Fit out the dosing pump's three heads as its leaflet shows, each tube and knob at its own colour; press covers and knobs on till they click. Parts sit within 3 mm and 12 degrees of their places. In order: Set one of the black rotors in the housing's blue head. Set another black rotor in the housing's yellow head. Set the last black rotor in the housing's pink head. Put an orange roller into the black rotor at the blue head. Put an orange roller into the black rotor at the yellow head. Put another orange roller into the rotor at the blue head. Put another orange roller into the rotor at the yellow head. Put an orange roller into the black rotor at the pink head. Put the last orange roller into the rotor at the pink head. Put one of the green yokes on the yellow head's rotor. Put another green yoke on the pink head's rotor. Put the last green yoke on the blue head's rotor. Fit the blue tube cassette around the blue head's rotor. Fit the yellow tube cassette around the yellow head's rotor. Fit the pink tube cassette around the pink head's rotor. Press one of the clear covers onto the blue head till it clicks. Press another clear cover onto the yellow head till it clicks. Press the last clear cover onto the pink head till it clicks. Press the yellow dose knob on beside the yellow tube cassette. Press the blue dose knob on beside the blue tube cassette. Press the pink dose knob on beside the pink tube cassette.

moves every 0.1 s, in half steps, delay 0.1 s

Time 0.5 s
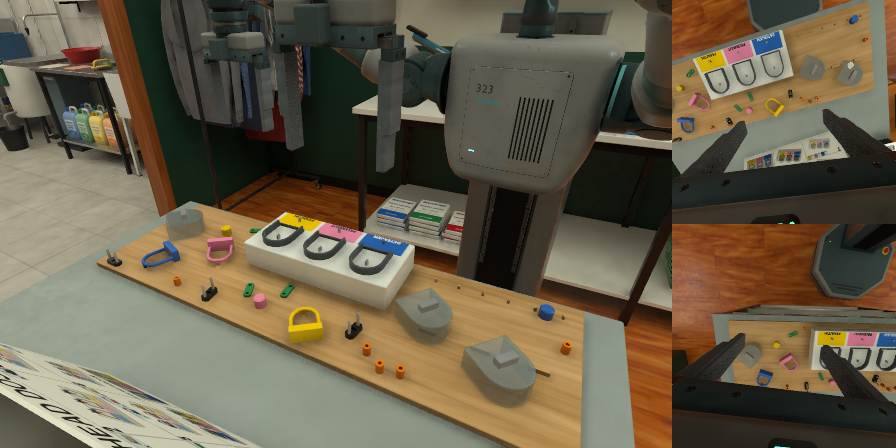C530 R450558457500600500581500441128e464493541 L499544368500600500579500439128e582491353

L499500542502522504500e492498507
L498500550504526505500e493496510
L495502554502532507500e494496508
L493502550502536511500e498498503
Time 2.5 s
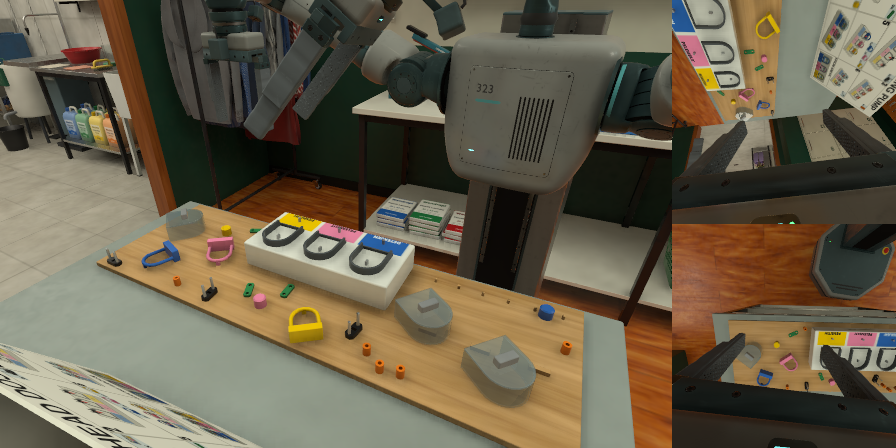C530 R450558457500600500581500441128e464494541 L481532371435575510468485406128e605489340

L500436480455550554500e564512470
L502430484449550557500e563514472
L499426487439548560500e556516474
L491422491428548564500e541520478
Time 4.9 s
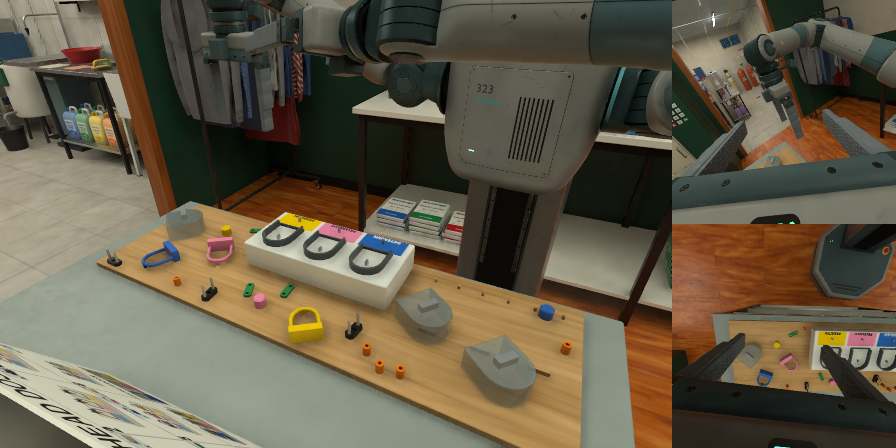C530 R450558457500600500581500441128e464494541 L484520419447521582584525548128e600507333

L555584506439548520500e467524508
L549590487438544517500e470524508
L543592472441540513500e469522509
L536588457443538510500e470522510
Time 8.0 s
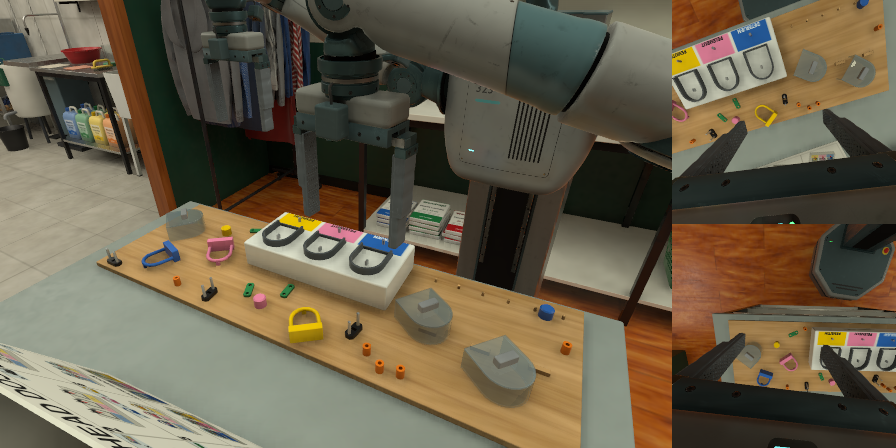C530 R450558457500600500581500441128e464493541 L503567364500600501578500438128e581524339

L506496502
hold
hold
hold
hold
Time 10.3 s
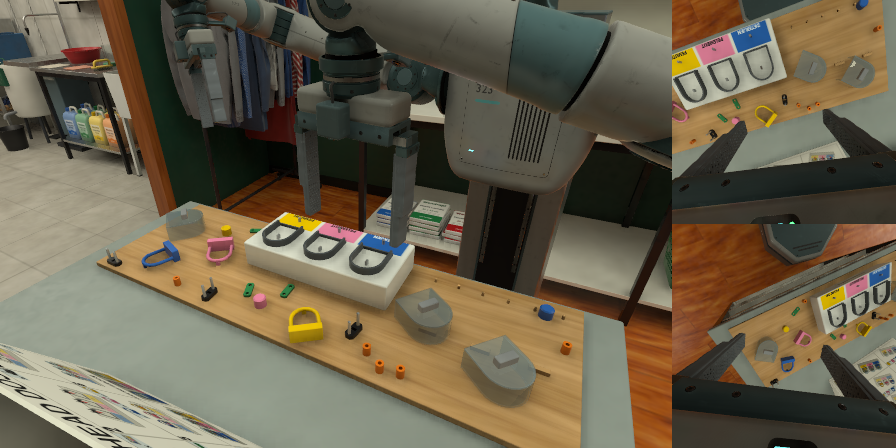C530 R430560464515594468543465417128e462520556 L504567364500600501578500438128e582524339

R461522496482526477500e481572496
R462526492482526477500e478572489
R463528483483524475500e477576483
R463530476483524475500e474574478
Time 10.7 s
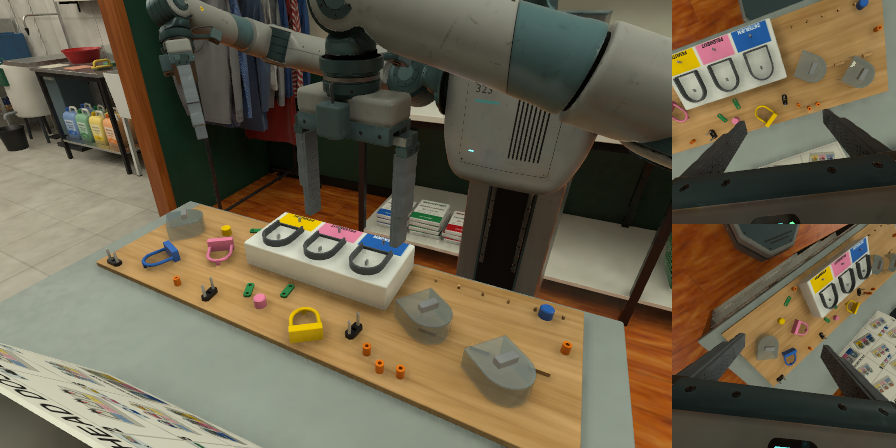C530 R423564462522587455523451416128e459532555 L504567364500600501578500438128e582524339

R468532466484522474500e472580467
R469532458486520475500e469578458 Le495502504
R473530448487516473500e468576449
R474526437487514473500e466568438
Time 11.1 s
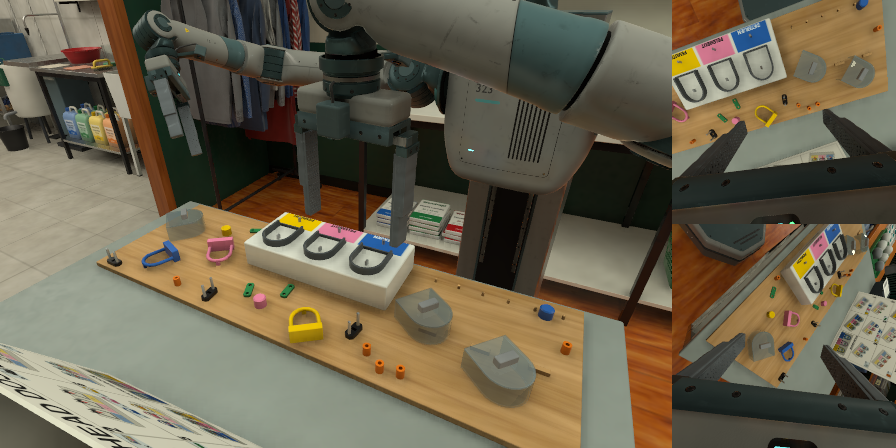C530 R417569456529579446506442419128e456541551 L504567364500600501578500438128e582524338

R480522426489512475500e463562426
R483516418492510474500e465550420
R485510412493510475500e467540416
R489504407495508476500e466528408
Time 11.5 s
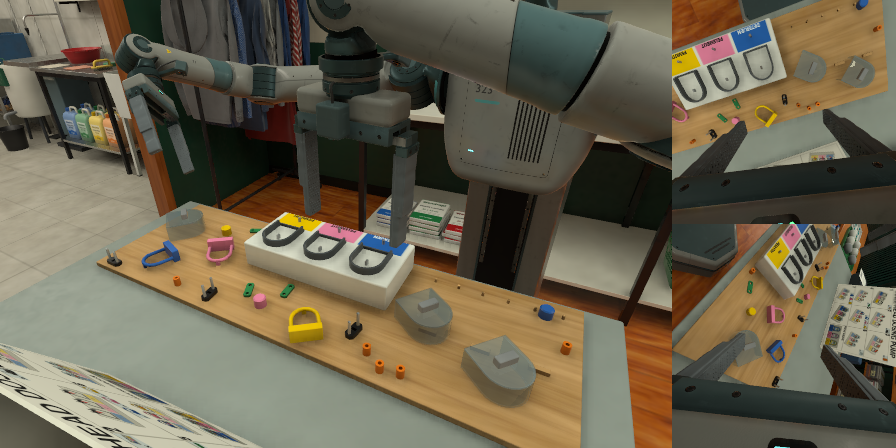C530 R412574441538569438488437423128e448554536 L504567364500600501578500438128e582524338

R494498404497506480500e468522405
R497492399499504482500e470508402
R499490400502504484500e471500397
R504498404509502487500e475490395 L504498501
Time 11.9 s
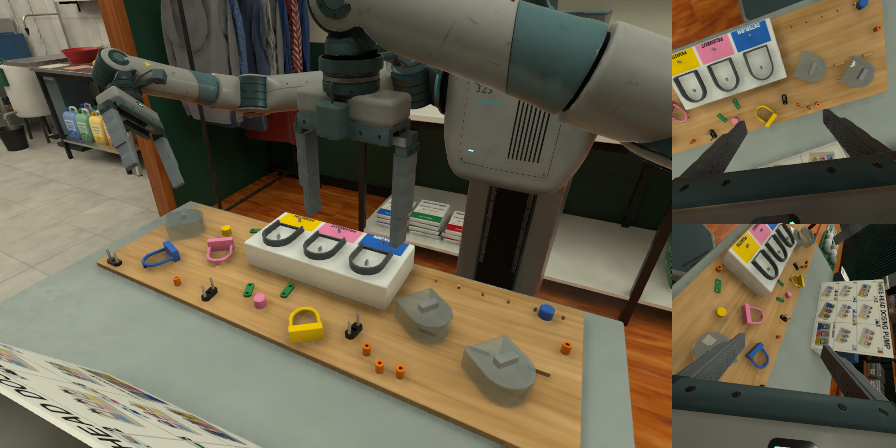C530 R411573424545563437478439424128e443556520 L504567364500600501578500438128e582524338

R506512410516498492500e481484394
R507518419522496497500e483472391
R507516426526496499500e488462392
R507510433528498503500e491454397
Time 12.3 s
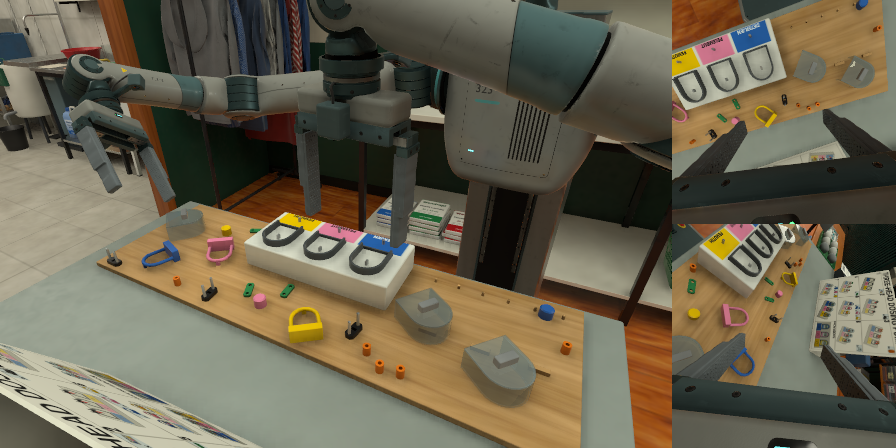C530 R412576410549567444477448418128e441553506 L504567364500600501578500438128e582524338

R504506441530498507500e497450396
R499502450532500511500e502448400 Le496504502
R488500466537506514500e507442409
R469502488539514518500e508442424
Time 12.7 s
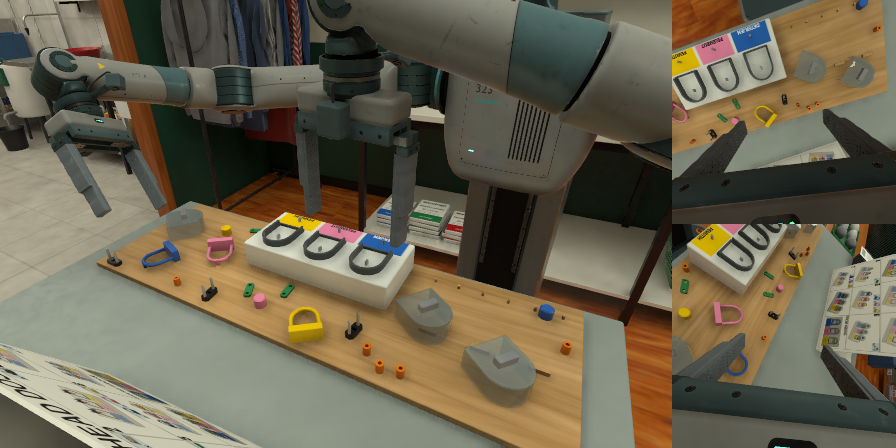C530 R411577400547578458479463409128e440545489 L504567364500600501578500438128e582524338

R454502509538518523500e510444443
R445498524537522524500e510450453
R443492530536522526500e514452461
R444484533531522525500e511454461
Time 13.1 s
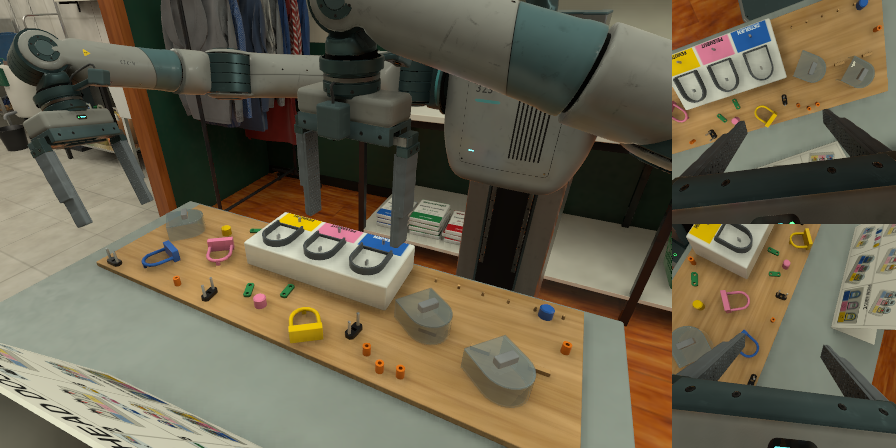C530 R403578401533591473473482406128e441535479 L504567364500600501578500438128e582524338

R447478535528520526500e511456468
R450474538525520523500e512460474
R456470537523520522500e512462474
R460468535520518520500
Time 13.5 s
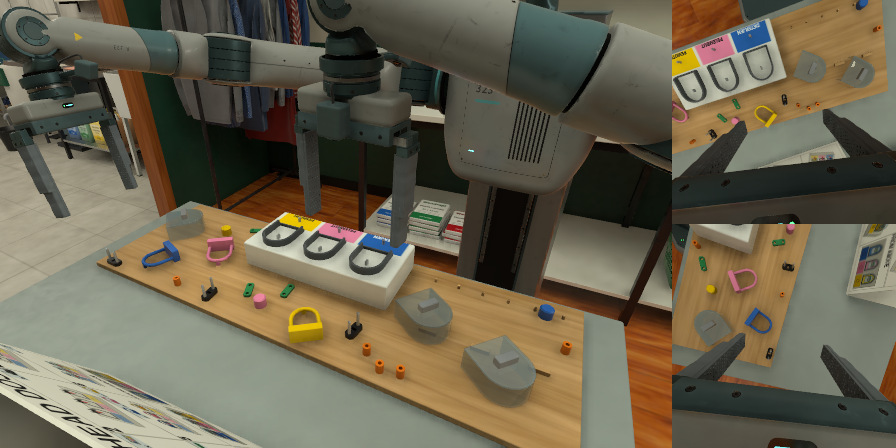C530 R393575407516598486462493408128e443527475 L504567364500600501578500438128e582524338

R464468533519516519500
R470470530515514516500
R477474525512510514500
R482478521509508511500
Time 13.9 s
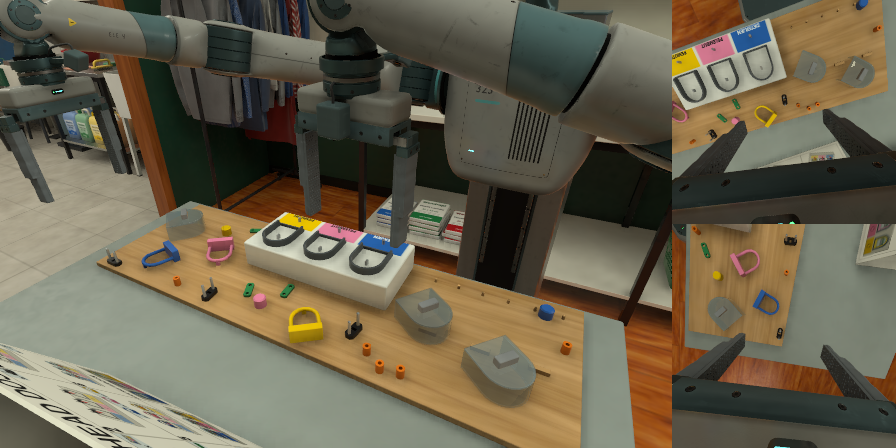C530 R386570413505600496454499411128e444521472 L504567364500600501578500438128e582524338

R488482516509506509500
R495486511505506506500
hold
hold
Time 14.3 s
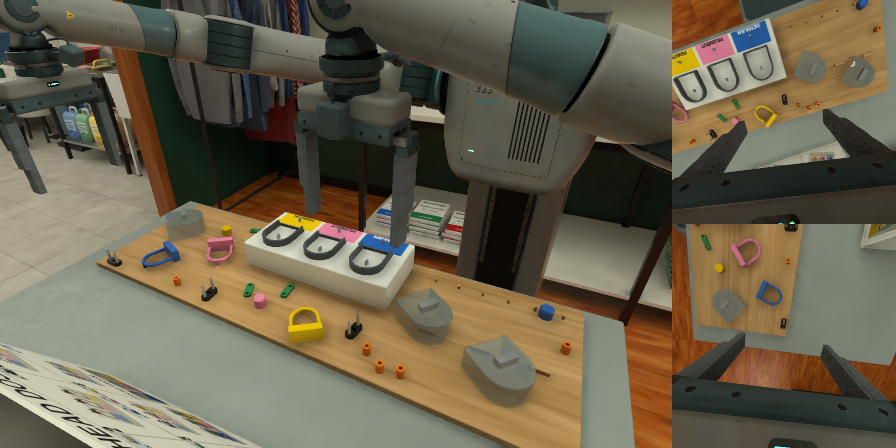C530 R383567415500600500450500413128e445519471 L504567364500600501578500438128e582524339

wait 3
R506496502
R508494503
hold
R508496503
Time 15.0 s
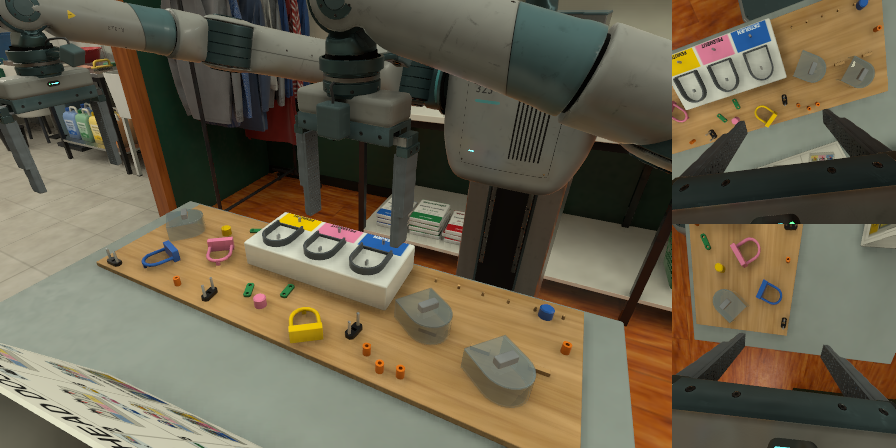C530 R383567415500600500450500413128e445519472 L504567364500600501578500438128e582524338

hold
hold
hold
R506518499500500500460 L503520500497500500460e503496500
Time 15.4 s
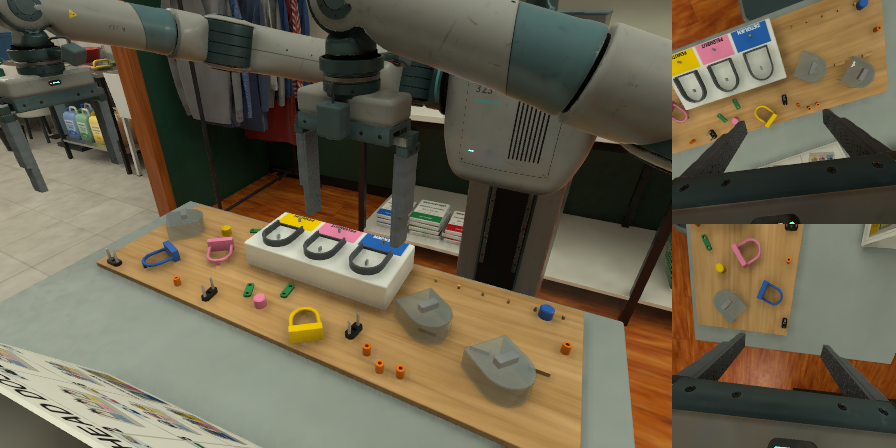C530 R384567416500600500450500413128e445519473 L504567364500600501578500438128e582524338

R506546499500498500460e496520502 L503546500497500500460e506494495
R504588501500498500460 L503588500497500500460e514498491
R503620502500500500460 L503620500500500500460e513530485
R504640501498500499460 L504642498500500500460
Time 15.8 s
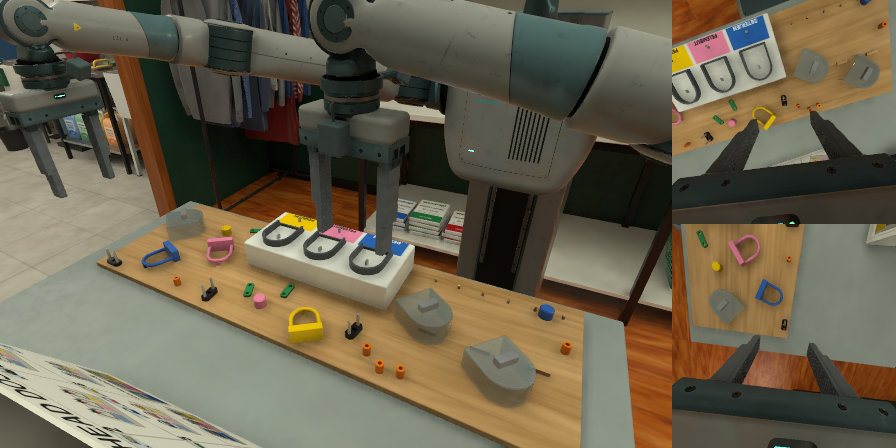C530 R384574415500600500451500413079e444522475 L504574364500600499578499438086e583523338

R504642501498500499480 L503644500502500501474
R504616501 L503620500
R504584501 L503586500
R504544501 L504546501
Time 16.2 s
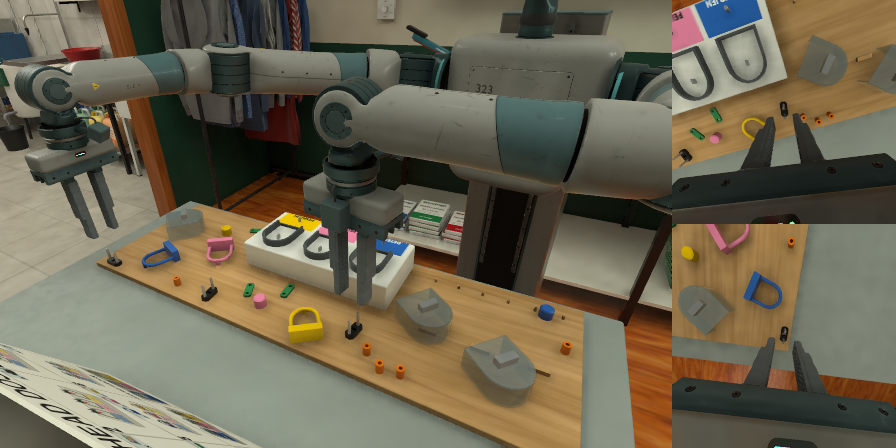C530 R384601415501600500451501413030e441535479 L504601364500600500578500438031e584536335

hold
hold
hold
hold
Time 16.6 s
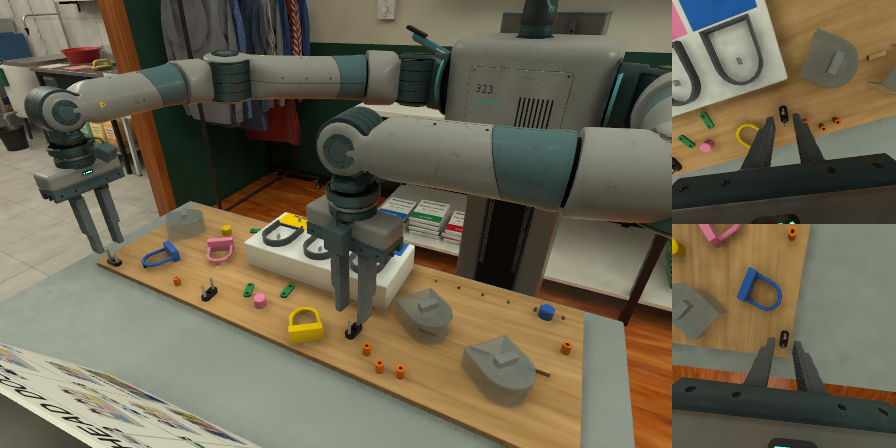C530 R384605415501600500451500413030e441536479 L504605364500600500578500438031e584538335

hold
hold
R503496500 L501498498
hold
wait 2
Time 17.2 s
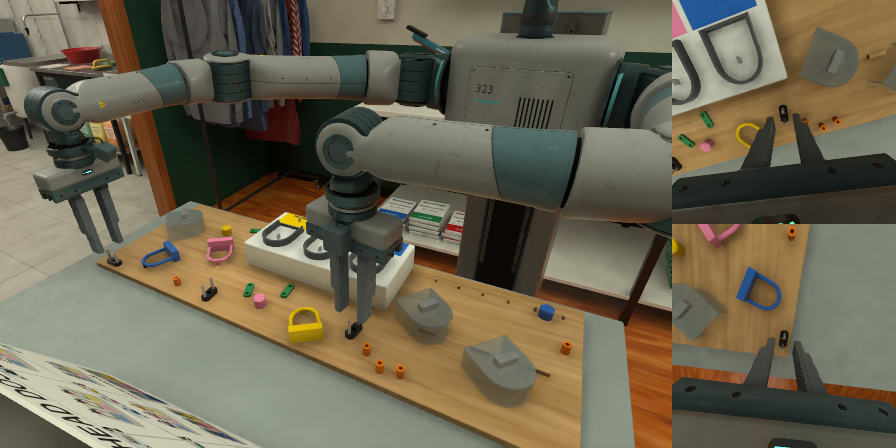C530 R384605415501600500451500413030e441536479 L504605363500600500578500438031e584538335

hold
L505518504
L505540504
L505554504
L504552501
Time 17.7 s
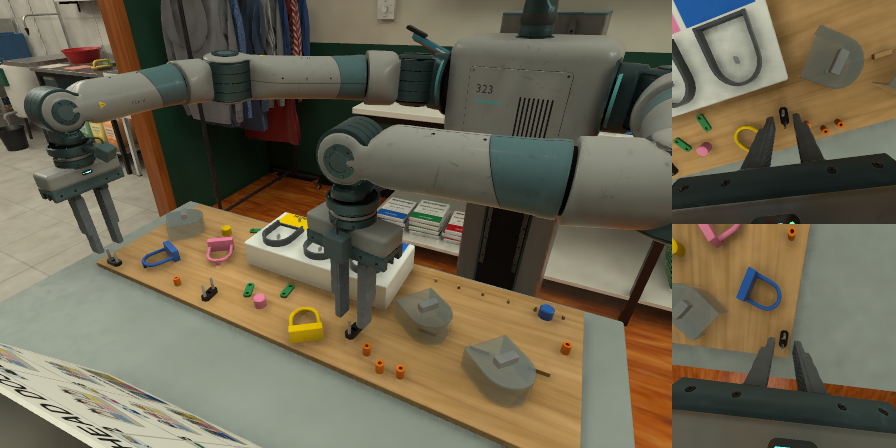C530 R384605415501600500451500413030e441536479 L504609364500600500578500438031e584540334

L503534500
L503516502500498500477
hold
hold
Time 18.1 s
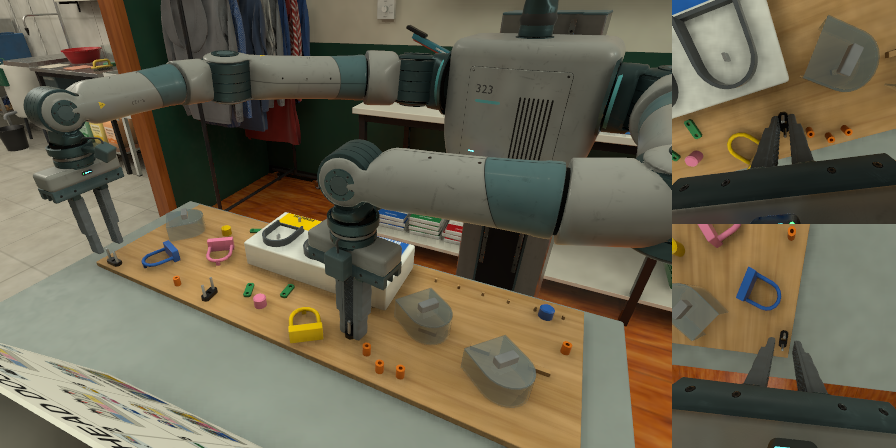C530 R384605415501600500451500413030e441536479 L504615364500600500579500438015e584544334

L503498500
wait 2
L503494500
L503478502500498500500
L505454506500490500500
L508426523500462500500
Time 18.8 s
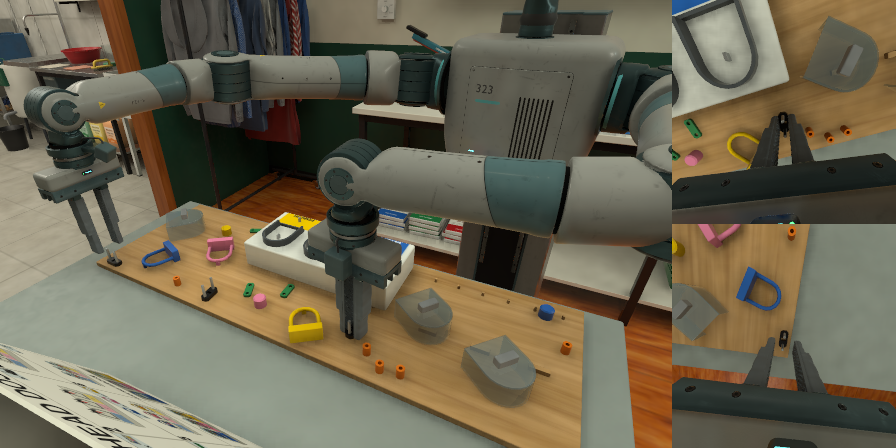C530 R384605415501600500451500413030e441536479 L504613364500600500579500439015e584542335

L512408538500432500500
L515410551500406500500
L519424559500394500500
L520440561502388501500
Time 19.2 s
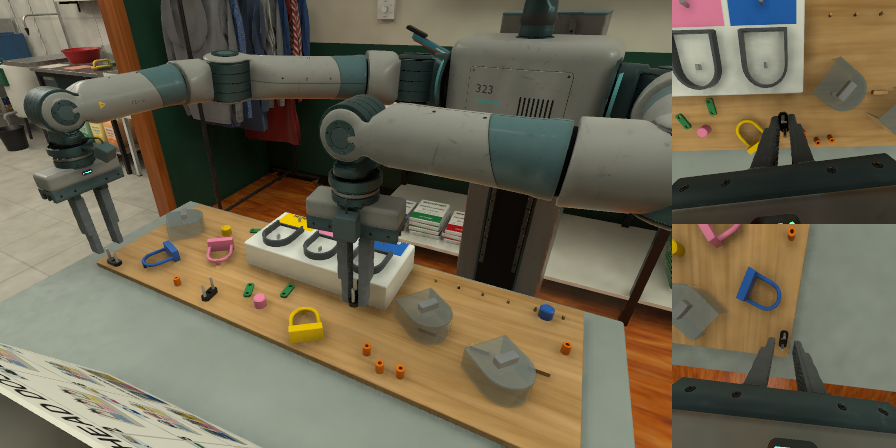C530 R384605415501600500451500413030e441536479 L505600369500600499595500469015e583535335

L518452560502388501500
L520466561502388501500
L518476560501388498500e484466518
L518492560501392498500
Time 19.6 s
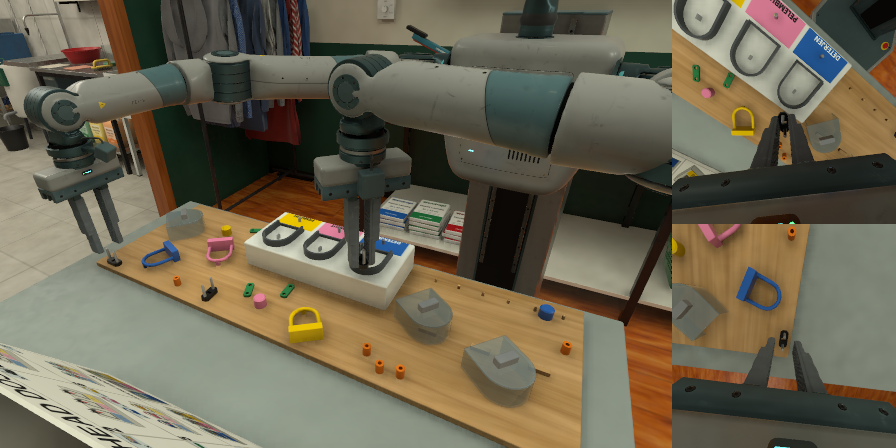C530 R384605415501600500451500413030e441536479 L508591380500600499593501536015e582528337

L515506553500400500500
L513526539500426500500
L509536524502456501500
L506530509502480501500
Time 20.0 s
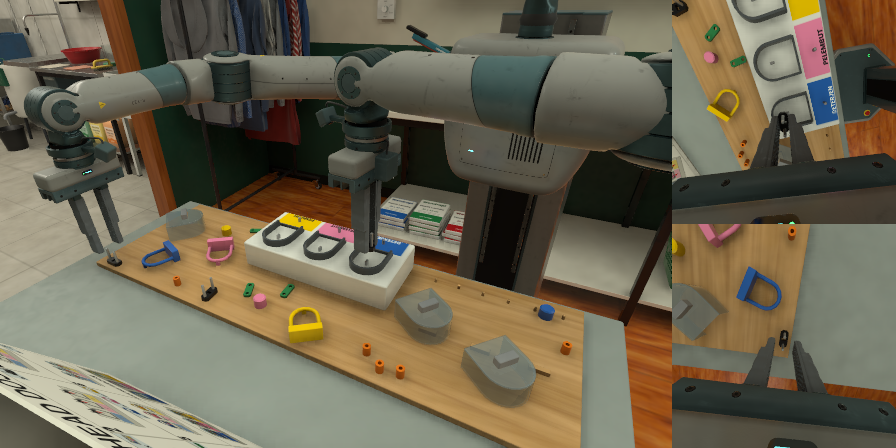C530 R384605415501600500451500413030e441536479 L510592389500600499557500582015e579524340

hold
hold
hold
hold
L504504501
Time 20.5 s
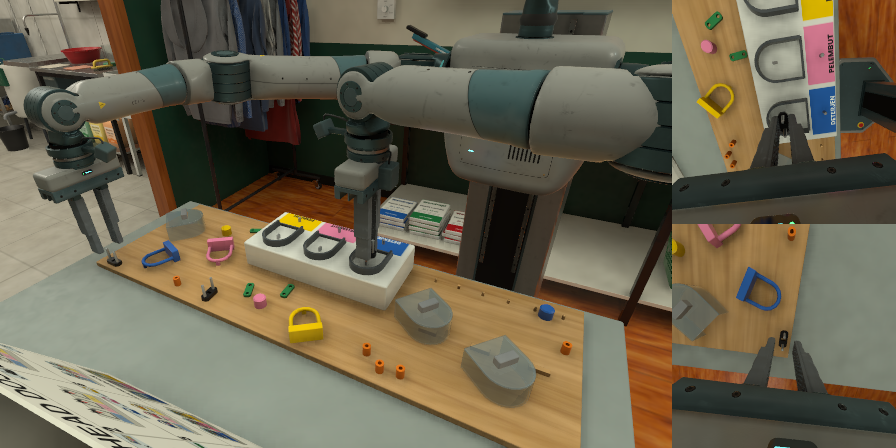C530 R384605415501600500451500413030e441536479 L511596390500600500549500587015e579526340

L503508500
L503512500
L503512500
L504512501
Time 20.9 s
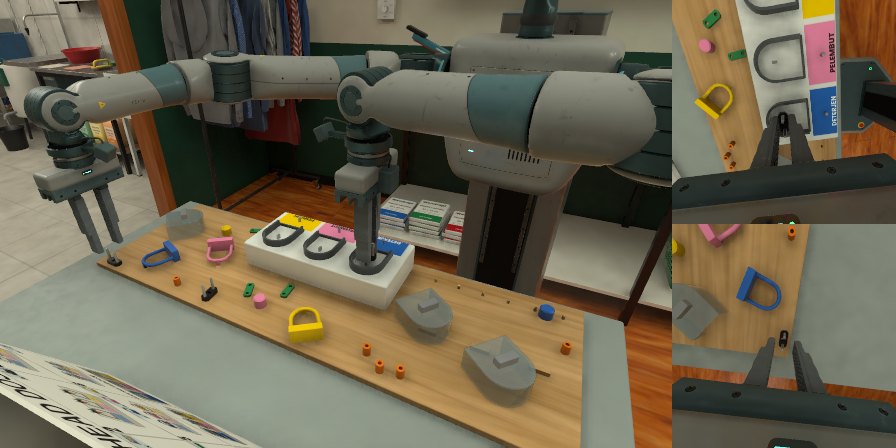C530 R384605415501600500451500413030e441536479 L511598390500600500549500587015e579527340

L504510501
L503508500
L503508500
L503510500
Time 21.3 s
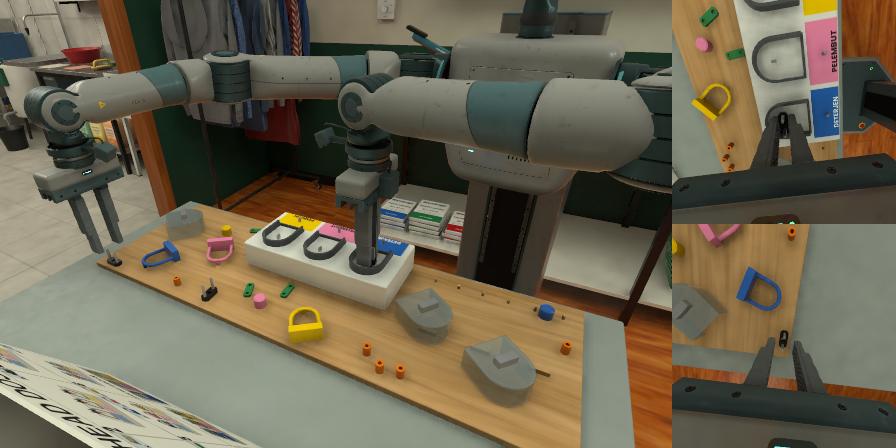C530 R384605415501600500451500413030e441536479 L511600390500600500549500587015e579528339

L502510501
hold
L503502502
hold
hold
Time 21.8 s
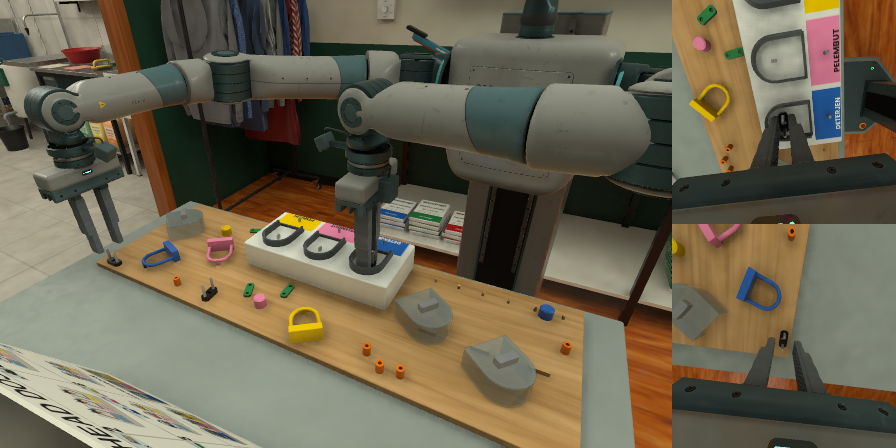C530 R384605415501600500451500413030e441536479 L511601390500600500549500587015e579529339

L503498500
hold
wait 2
R503518502 L502498501500500500510
R503540502500500503500 L502498501500500500507
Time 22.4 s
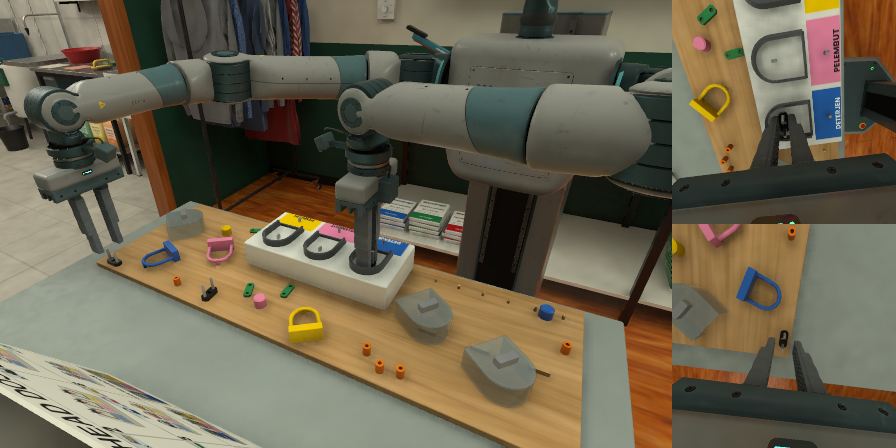C530 R384605415501600500451500413030e441536479 L511601390500600500549500587015e579529339

R502554504
R503552502 L503496500
R504532501 L504480501
R504514501500500500477 L506462502
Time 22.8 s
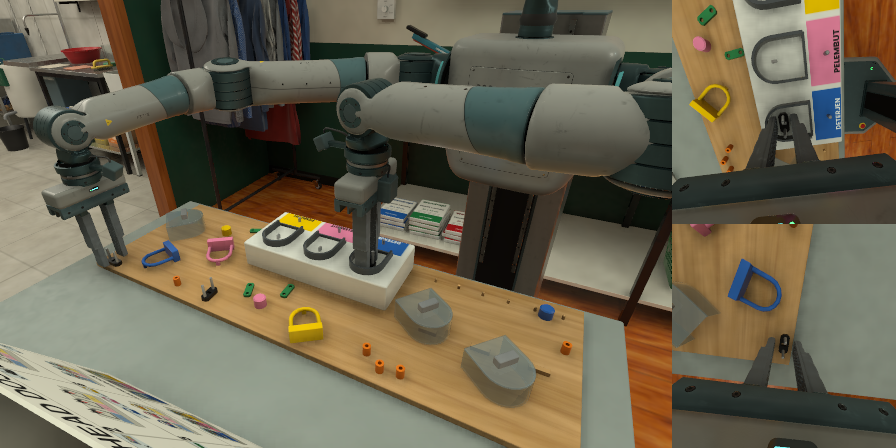C530 R383614415500600500451500413030e441540480 L511601390500600500549500587022e579529339

L508448499
L518444493
L545458476
R506494499 L577476460
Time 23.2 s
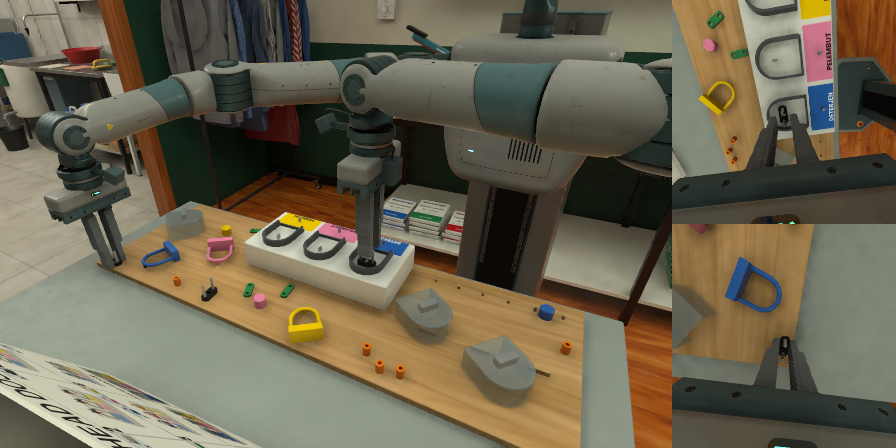C530 R383615416500600500451500413015e441541479 L512593390500600500549500587022e580525339

R510474500 L607496442
R523452499 L626506433500500500503
R557432500 L632516431
R597424499 L632520431
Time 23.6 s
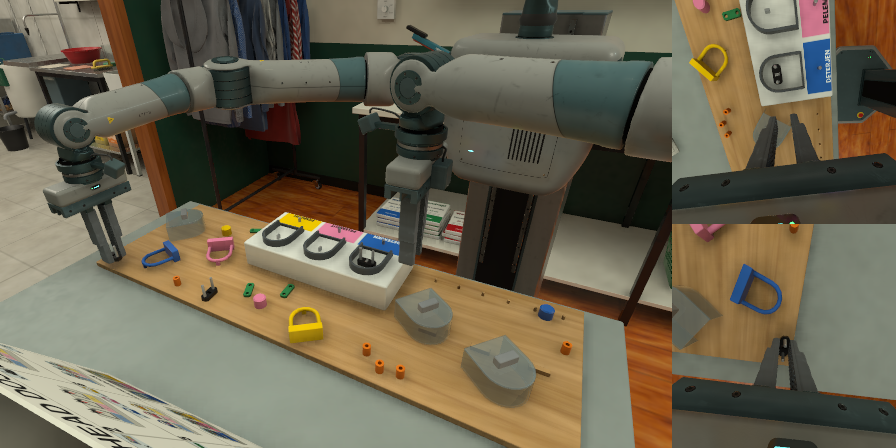C530 R386611415500600500451500413015e441539481 L531592379499600500549501587025e596524330

R629428500 L632524431e638520450
R649436500 L634528429e645522458
R662448499 L635532428e651528467
R668458497 L635536428e654536476
